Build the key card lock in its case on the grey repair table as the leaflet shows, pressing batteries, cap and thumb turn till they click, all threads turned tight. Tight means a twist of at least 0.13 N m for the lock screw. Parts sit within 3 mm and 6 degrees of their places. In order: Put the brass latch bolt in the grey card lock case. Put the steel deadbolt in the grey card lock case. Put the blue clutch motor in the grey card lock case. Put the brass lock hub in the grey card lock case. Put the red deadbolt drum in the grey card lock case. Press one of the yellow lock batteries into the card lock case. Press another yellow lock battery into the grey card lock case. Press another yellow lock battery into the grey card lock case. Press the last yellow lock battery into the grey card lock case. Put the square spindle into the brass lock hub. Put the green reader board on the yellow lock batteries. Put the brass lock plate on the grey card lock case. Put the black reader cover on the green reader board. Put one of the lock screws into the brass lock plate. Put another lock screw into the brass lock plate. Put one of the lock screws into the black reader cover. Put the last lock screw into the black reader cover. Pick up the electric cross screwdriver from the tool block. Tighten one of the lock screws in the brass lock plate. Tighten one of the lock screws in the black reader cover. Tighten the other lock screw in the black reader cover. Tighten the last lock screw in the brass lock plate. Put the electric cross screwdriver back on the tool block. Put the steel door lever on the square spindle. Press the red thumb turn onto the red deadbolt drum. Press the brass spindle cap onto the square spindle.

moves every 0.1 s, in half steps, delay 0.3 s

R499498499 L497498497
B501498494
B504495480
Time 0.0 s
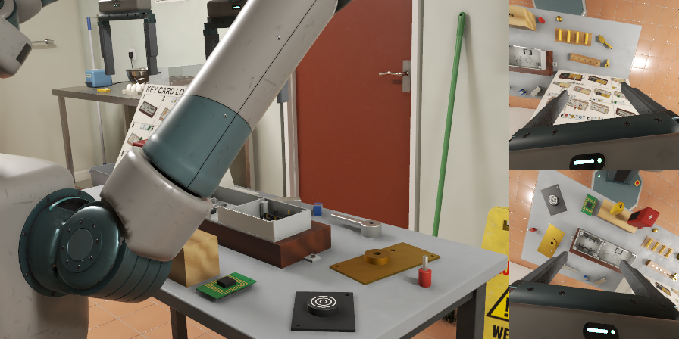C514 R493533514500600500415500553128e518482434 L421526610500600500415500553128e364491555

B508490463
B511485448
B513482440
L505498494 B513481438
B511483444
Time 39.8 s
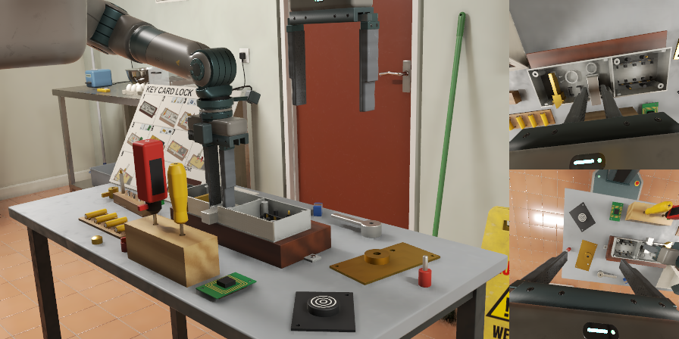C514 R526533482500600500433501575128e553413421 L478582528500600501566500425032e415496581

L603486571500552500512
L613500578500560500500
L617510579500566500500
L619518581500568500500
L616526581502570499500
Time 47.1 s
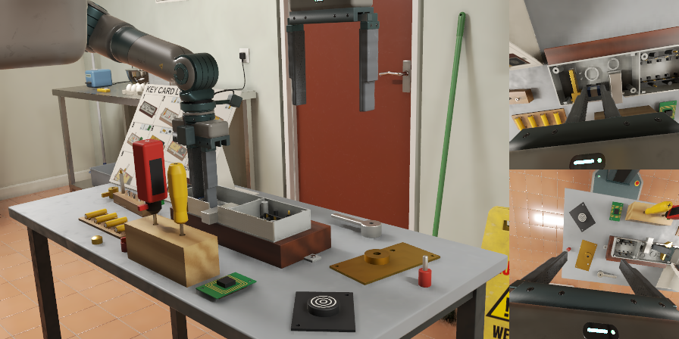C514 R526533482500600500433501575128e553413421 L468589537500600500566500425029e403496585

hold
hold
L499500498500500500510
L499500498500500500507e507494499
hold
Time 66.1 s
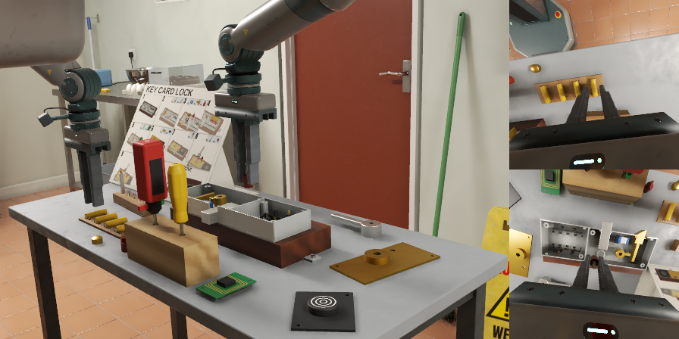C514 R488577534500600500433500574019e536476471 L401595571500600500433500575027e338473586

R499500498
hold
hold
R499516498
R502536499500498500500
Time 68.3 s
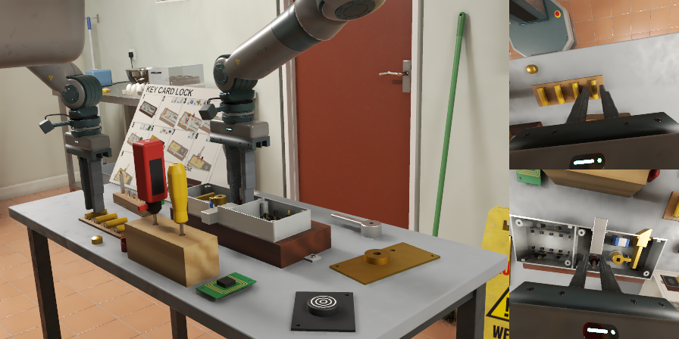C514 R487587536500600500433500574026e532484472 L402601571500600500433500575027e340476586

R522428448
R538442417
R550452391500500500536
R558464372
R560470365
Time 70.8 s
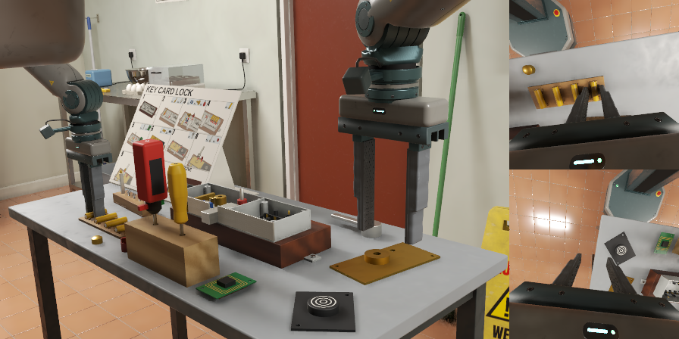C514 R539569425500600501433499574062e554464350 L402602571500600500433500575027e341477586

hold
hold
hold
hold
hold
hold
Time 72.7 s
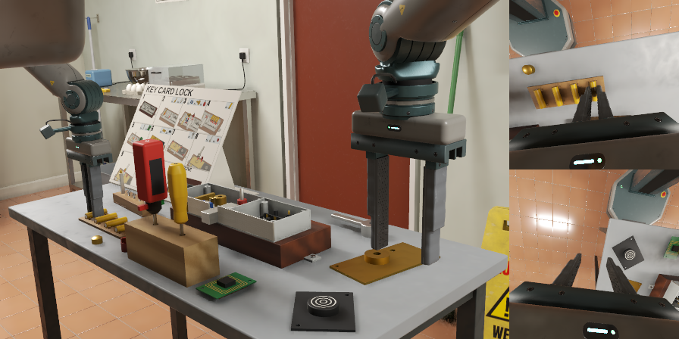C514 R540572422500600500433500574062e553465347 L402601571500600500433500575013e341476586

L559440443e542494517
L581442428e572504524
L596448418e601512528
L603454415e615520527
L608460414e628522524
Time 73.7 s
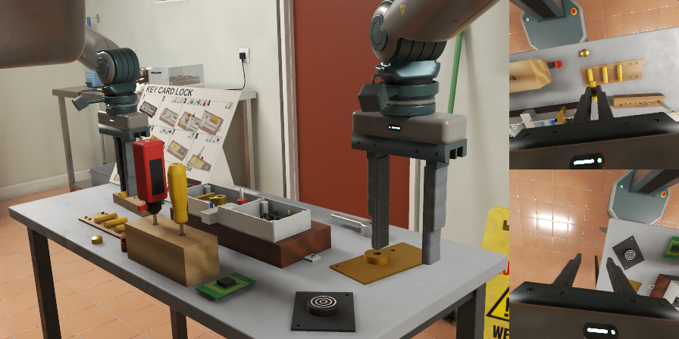C514 R540572422500600500433500574062e553465347 L434583546500600501433499575013e370479592

L622476428e651514476
L625478431e648510469
R497498500 L624482434
L627486437
L628490441
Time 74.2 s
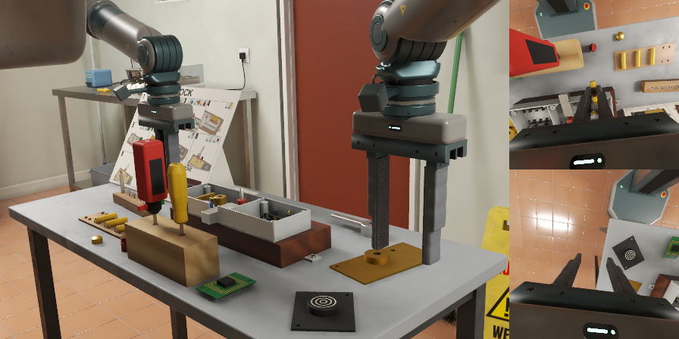C514 R540572421500600500433500574062e553465347 L457579533500600500433500575013e401482590

L628494444
L623502451
L609510459
L581518472
L550522485
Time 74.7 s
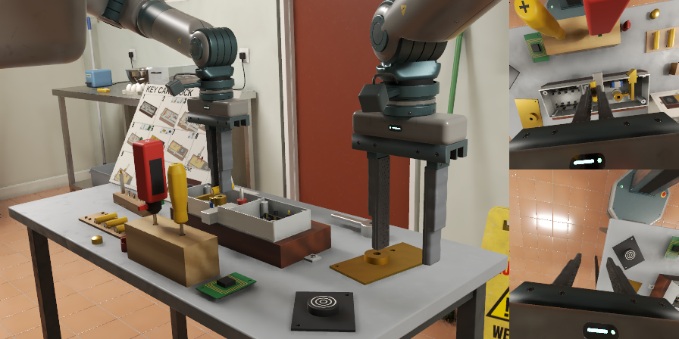C514 R540572421500600500433500574062e553464347 L483577521499600500433499575013e427485580

L523516494
hold
hold
hold
hold
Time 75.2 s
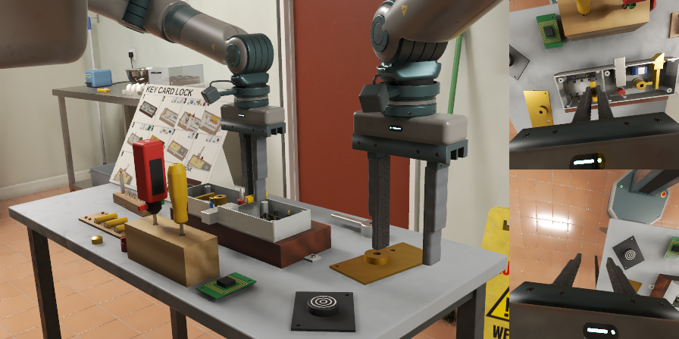C514 R540572421500600500433500574062e553464347 L494581517500600500433500575013e435487574

L497514500
L497530500
L496544498
L494546499
L496540501
L497532500
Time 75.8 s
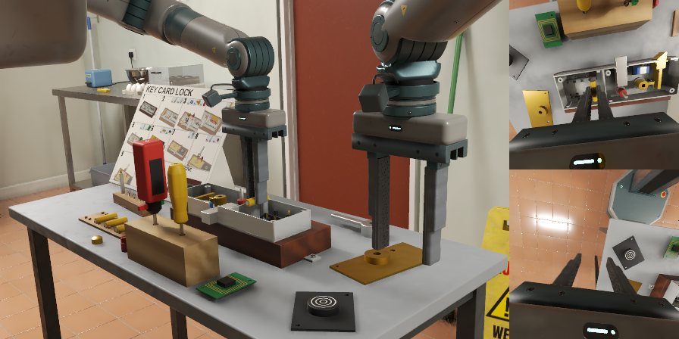C514 R540572421500600500433500574062e553464347 L494584517500600500433500575013e436490573

L497526500
L497520500
hold
hold
hold
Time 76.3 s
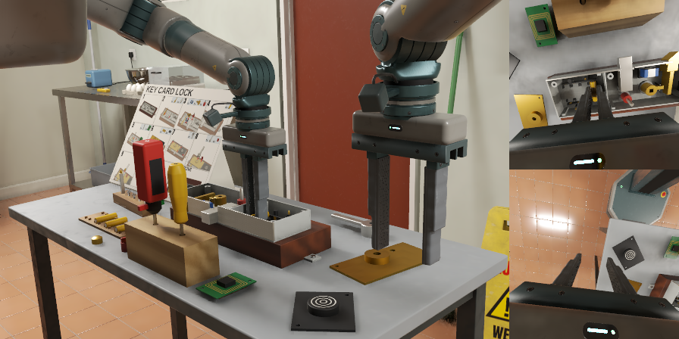C514 R540572421500600500433500574062e553464347 L494591517500600500433500575013e435494571

L497502500
L497498500
hold
L497498500500500500510
L499498498500500500505
L497496500
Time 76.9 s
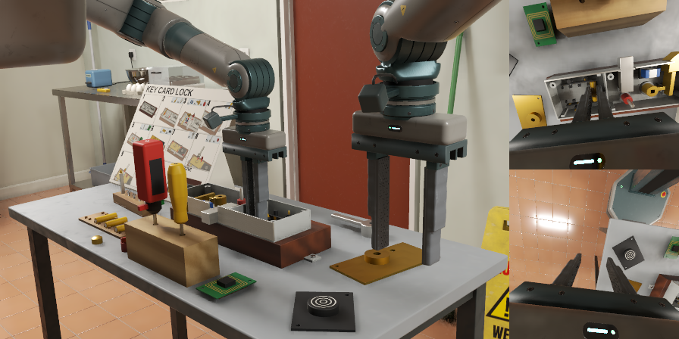C514 R540572421500600500433500574062e553465347 L494591517500600500433500575013e435494571

L497484500
L496470501
L497452500
L494438502
L479434509
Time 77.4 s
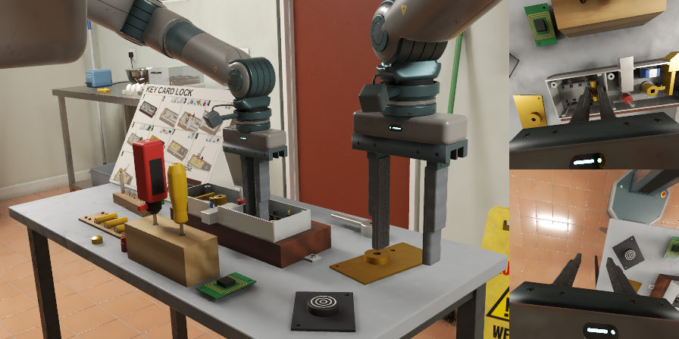C514 R540572421500600500433500574062e553464347 L494590517500600500433500575018e436493572

L455440521
L422454538e435462551
L397468554500500500510e411466558
L377482565e388474562
L369492567e377480558
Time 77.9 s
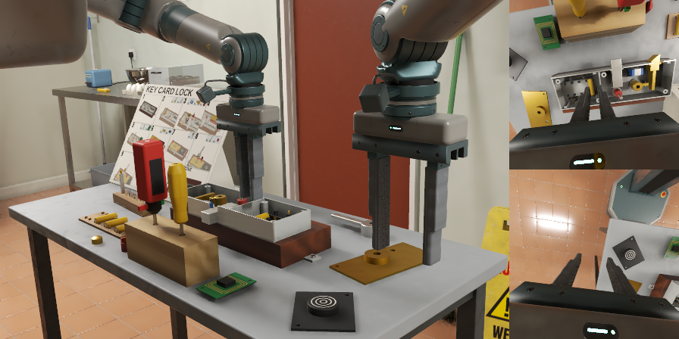C514 R540572421500600500433500574062e553464347 L487578521500600501433500575018e431486577

L369498567e367484553
L369504567e365484544
L370508569
L369512567
L369516567
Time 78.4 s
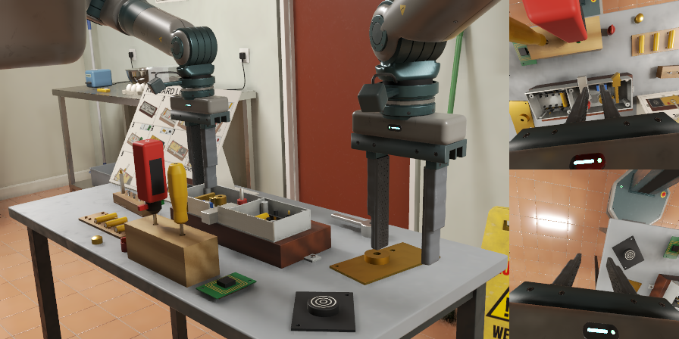C514 R540572421500600500433500574062e553465347 L461577535501600500433500575028e405481589

L369520567
L370524569
L371528567e356480495
L373536566
L376542563
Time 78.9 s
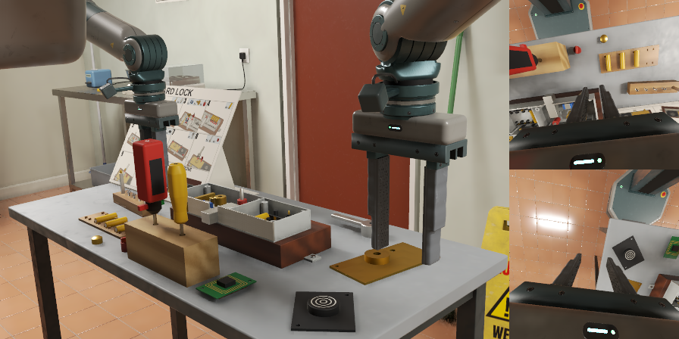C514 R540572421500600500433500574062e553465347 L438580547500600500433500575028e374479593

L388550559
L401556550
L431552536
L457544520
L481528508
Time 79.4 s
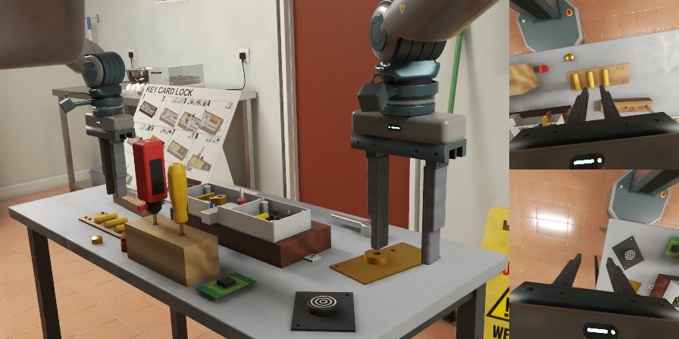C514 R540572422500600500433500574062e553465347 L415589560500600500433500575028e349476589

hold
L497504500
hold
hold
L499514498
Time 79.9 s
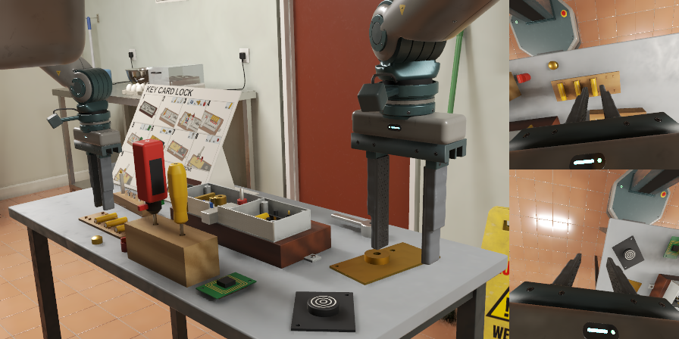C514 R540572422500600500433500574062e553465347 L409595563500600500433500575028e345477588

L499528498
L500536497
L500534500
L499524498e518508503
hold
hold
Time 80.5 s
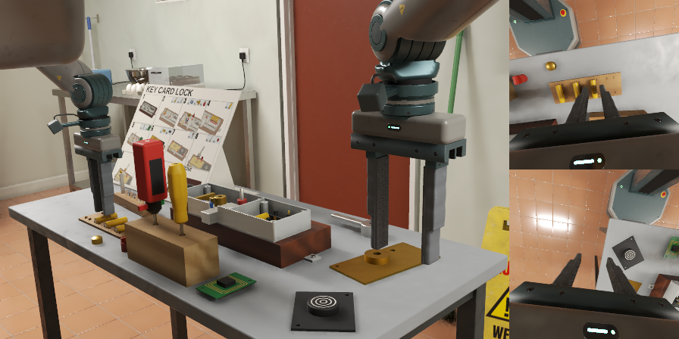C514 R540572422500600500433500574062e553465347 L409599563500600500433500575028e347480588

hold
hold
L499498498500500500480
hold
hold
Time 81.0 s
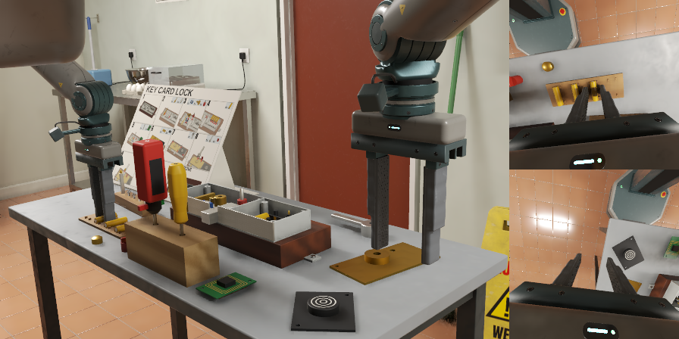C514 R540572422500600500433500574062e553464347 L409602563500600500433500575028e349480588

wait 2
L499488498
L502474496
L516456482
L536444462
L562440441
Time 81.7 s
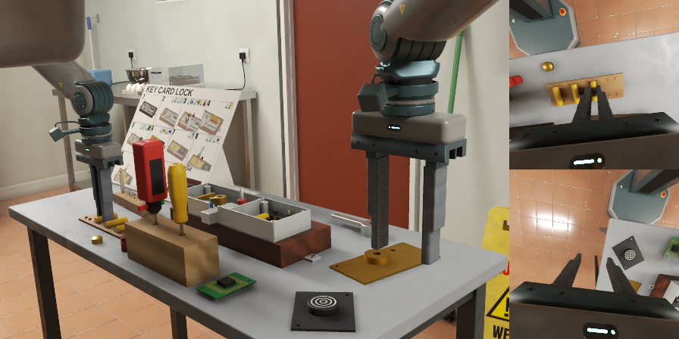C514 R540572422500600500433500574062e553464347 L409601562500600500433500575013e348480588

L584442423
L598448414e617518520
L605454411e639522515
L611460411
L614464411
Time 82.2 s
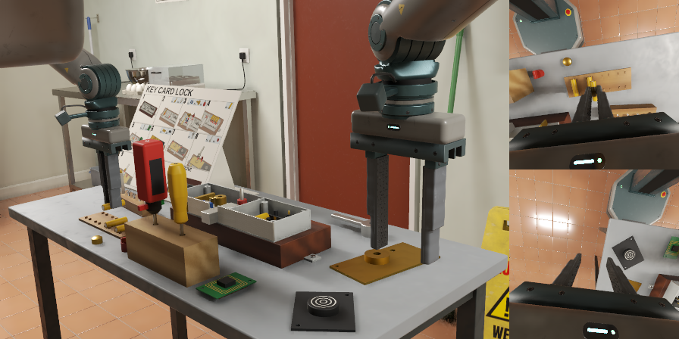C514 R540572422500600500433500574062e553464347 L422589551500600501433500574013e359481591

L616466414
L617470416
L623472419e657514474
L624474421e655508465
L627476424
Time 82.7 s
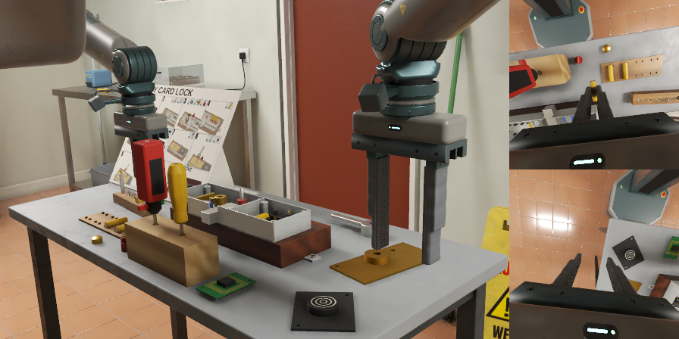C514 R540572422500600500433500574062e553465347 L443583536500600501433499574013e390486591

L626478427
L627482431
L629484433
L631488436
L632492440
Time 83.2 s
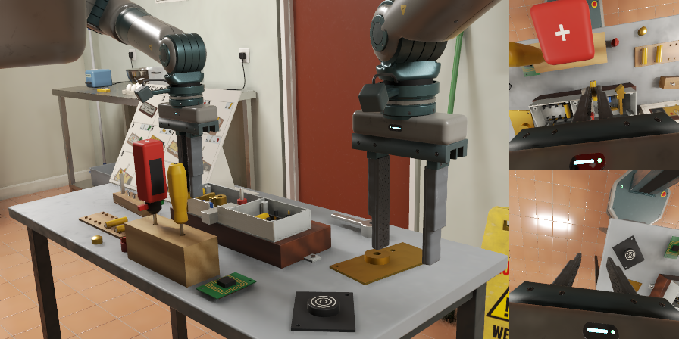C514 R540572421500600500433500574062e553464347 L469578521499600501433499575013e420487582

L627502447
L615510454
L585518468
L553522479
L525516492
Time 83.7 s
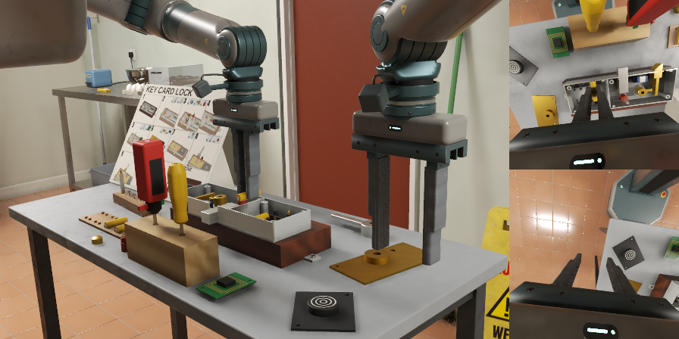C514 R540572421500600500433500574062e553464347 L496577508499600500433499574013e443489568

hold
L500502500
hold
hold
hold
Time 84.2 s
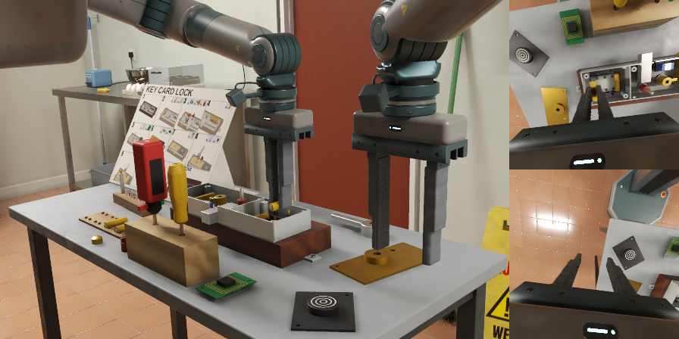C514 R540572421500600500433500574062e553464347 L505581505500600500433500575013e447491563

hold
hold
L495498504
hold
hold
hold
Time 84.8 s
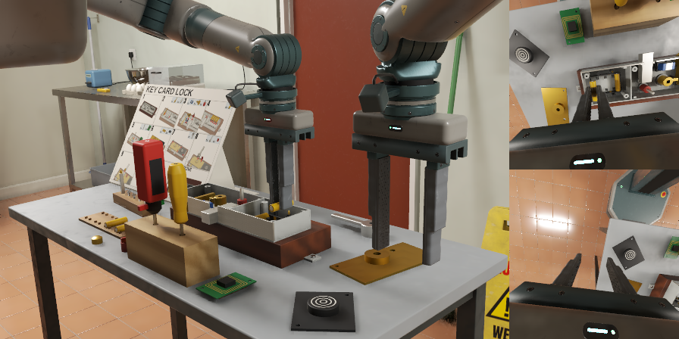C514 R540572421500600500433500574062e553464347 L505581505500600500433500575013e447491563

hold
L497512500
L497528500
L496542498
L497546500
L496540498
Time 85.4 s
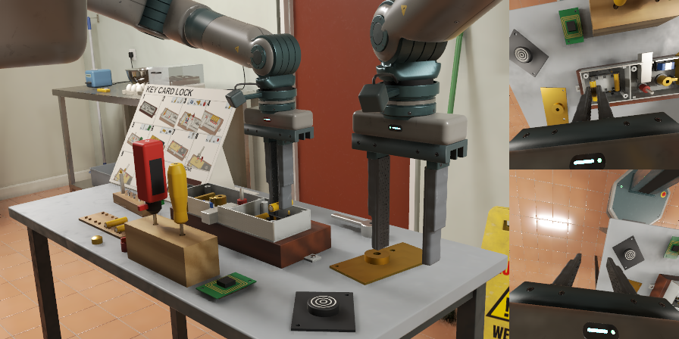C514 R540572421500600500433500574062e553464347 L505583505500600500433500575013e447492563

L497532500
L497526500
L497520500
hold
L497510500
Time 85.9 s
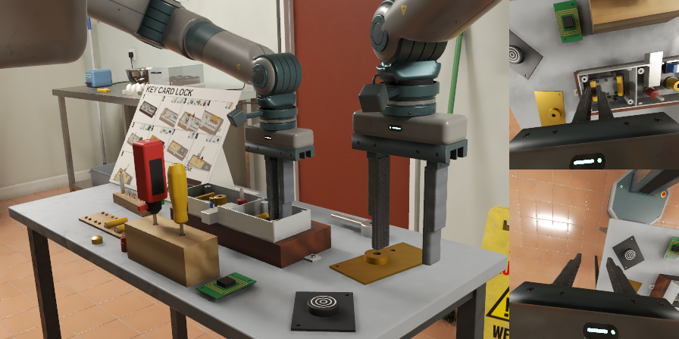C514 R540572421500600500433500574062e553464347 L505590505500600500433500575013e447496561

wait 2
L497502500
L497498500
hold
L497498500500500500510
L497498500500500500505
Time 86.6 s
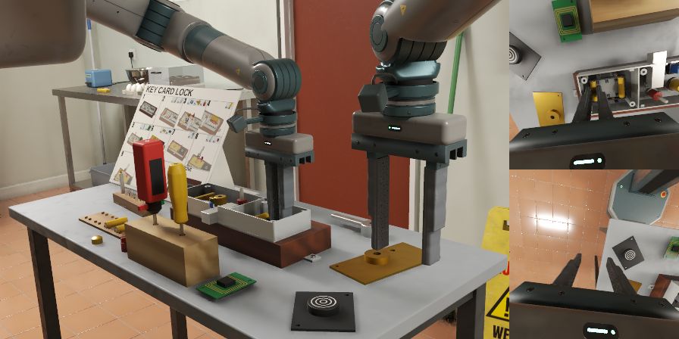C514 R540572421500600500433500574062e553464347 L505591505500600500433500575013e447497561

L497496500
L496484501
L497470500
L497452500
L494438502
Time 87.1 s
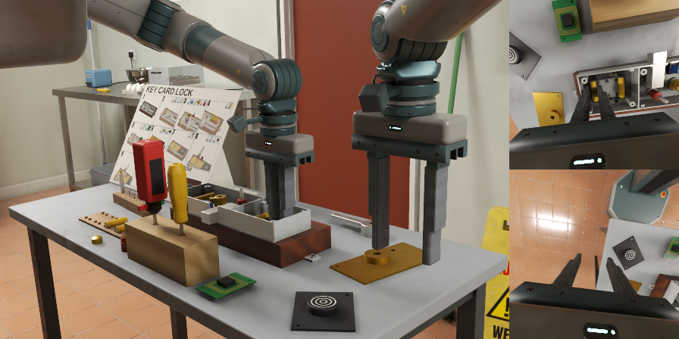C514 R540572421500600500433500574062e553464347 L505591505500600500433499575018e447497561

L476434512
L452440527
L419454543
L392468558500500500510
L373482569
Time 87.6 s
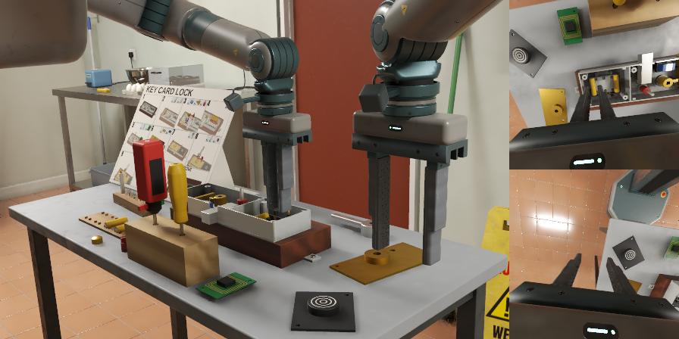C514 R540572421500600500433500574062e553464347 L502580507500600501433500575018e445490566

L365492572
L364498574
L365504572e373482563
L365508572
L365512572
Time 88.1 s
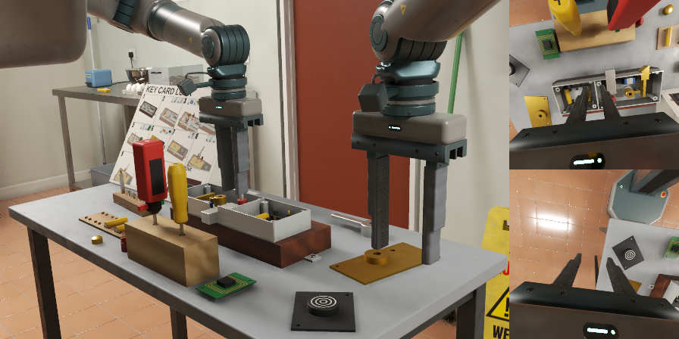C514 R540572422500600500433500574062e553464347 L479576520501600501433500575028e424486581

L365516572
L364520574
L365524572
L365528572
L368534570
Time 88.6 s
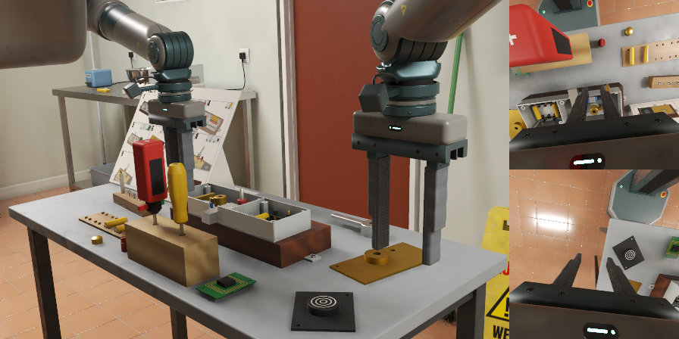C514 R540572421500600500433500574062e553465347 L450579536500600501433500575028e395484591

L371540570e354480496
L382550564
L397556557500500500500
L425554538
L454544525
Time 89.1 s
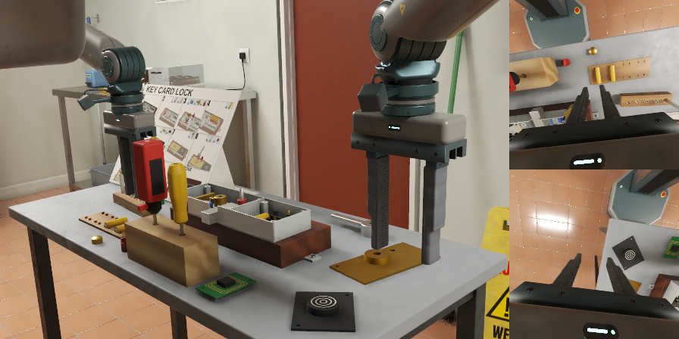C514 R540572422500600500433500574062e553465347 L424588550500600500433500575028e363481591

L478530511
hold
hold
hold
hold
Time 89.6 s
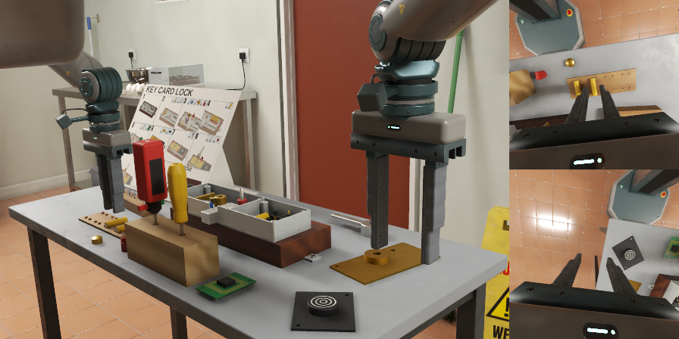C514 R540572422500600500433500574062e553465347 L417595555500600500433500575028e354481589

hold
hold
hold
L500498497
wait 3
L499514498
L500528497
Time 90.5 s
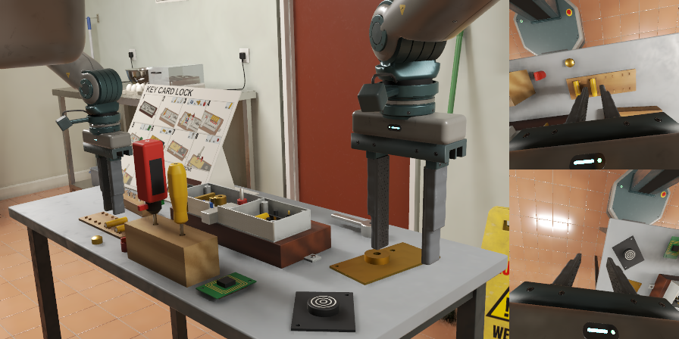C514 R540572422500600500433500574062e553465347 L417595554500600500433500575028e354482589

L500538497
L500536497
L499524498
hold
hold
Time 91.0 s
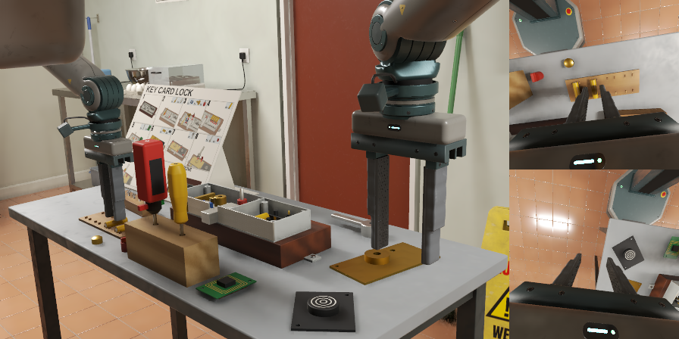C514 R540572422500600500433500574062e553465347 L417601554500600500433500575028e356485589

hold
L499500498
hold
L499500498500500500479
hold
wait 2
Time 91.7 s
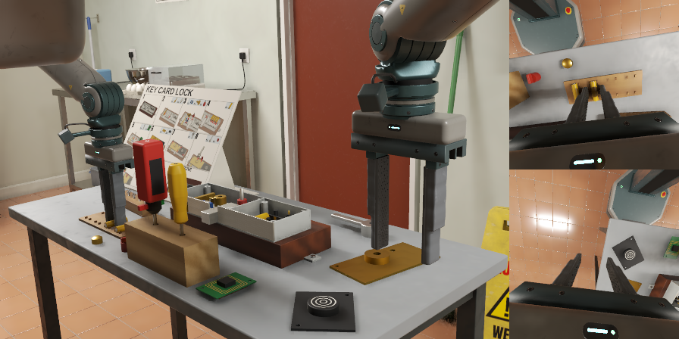C514 R540572422500600500433500574062e553465347 L417602554500600500433500575020e357486589

L497492500
L497482500
L506464492
L522448477e520482509
L544438459
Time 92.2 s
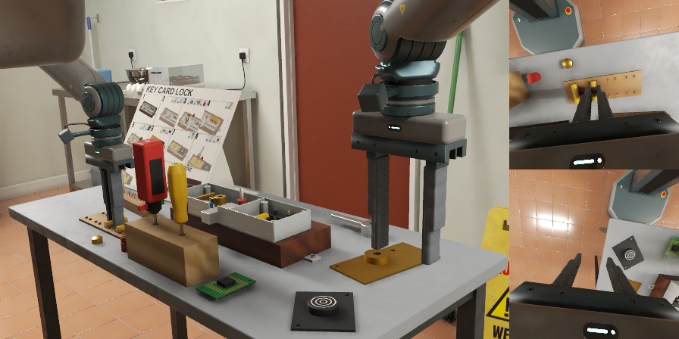C514 R540572422500600500433500574062e553465347 L417600554500600500433500575013e356485589

L567438440
L586442429
L598448424
L605454423e639514502
L609458425
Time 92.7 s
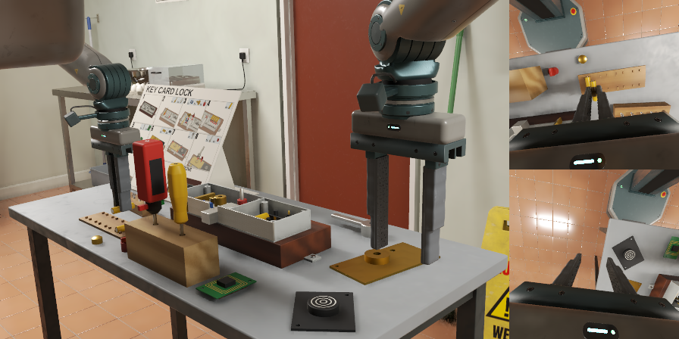C514 R540572422500600500433500574062e553465347 L427590546500600500433500575013e366484591

L612462428
L613466433
L617468434
L620472438
L621474442
